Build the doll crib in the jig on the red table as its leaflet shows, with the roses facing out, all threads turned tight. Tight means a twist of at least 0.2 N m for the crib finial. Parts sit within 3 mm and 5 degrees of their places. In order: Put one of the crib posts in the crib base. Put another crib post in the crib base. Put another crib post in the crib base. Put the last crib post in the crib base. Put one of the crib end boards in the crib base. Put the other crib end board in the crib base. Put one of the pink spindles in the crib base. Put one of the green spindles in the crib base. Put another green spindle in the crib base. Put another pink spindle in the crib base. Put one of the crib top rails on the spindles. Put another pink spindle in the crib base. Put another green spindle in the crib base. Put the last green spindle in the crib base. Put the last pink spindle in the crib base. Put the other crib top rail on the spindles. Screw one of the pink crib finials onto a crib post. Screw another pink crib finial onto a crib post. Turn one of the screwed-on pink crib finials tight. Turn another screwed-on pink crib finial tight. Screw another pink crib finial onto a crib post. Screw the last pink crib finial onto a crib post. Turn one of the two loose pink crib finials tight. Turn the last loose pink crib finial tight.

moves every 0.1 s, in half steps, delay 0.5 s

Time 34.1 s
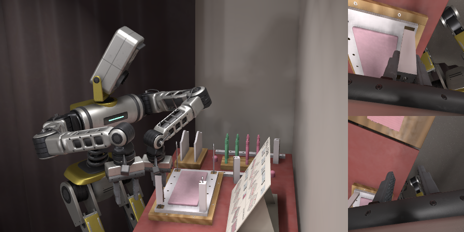C519 R456674552500600500408500462046e392637580 L477710640505597524402500520026e518634679

L500500500
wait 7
L500500500500500500512
hold
hold
hold
L500496500
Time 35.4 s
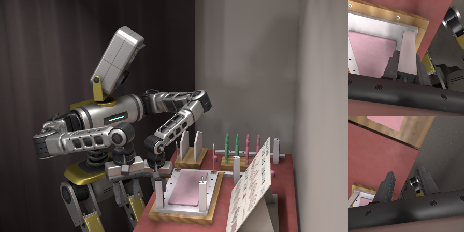C519 R456674552500600500408500462046e392637580 L477713640505597524402500520026e518636679

L500482500
L501462502500500500508
L501432502
L507408505499498498500
L526410522496492495500e514446545
L552428543495486494500e528452568
